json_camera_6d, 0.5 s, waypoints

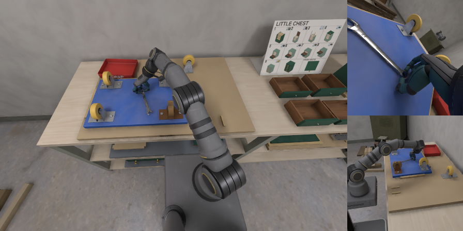R -176 -131 727, -4 55 83, -93 28 -23, 12, tips 14 22 90, 15 56 92, 5 37 57. Base. Camera 591, 0 -54 -84
{"arm": {"position": [-0.176, -0.131, 0.727], "rotation": [0.360, 0.786, -0.503, -0.932, 0.281, -0.229], "gripper": 0.012, "thumb": [0.014, 0.022, 0.090], "index": [0.015, 0.056, 0.092], "middle": [0.005, 0.037, 0.057]}, "base": [0.000, 0.000, 0.000]}

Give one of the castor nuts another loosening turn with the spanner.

{"arm": {"position": [-0.157, -0.090, 0.693], "rotation": [0.384, 0.775, -0.501, -0.920, 0.276, -0.278], "gripper": 0.012, "thumb": [0.014, 0.022, 0.090], "index": [0.015, 0.056, 0.092], "middle": [0.005, 0.037, 0.062]}, "base": [0.000, 0.000, 0.000]}
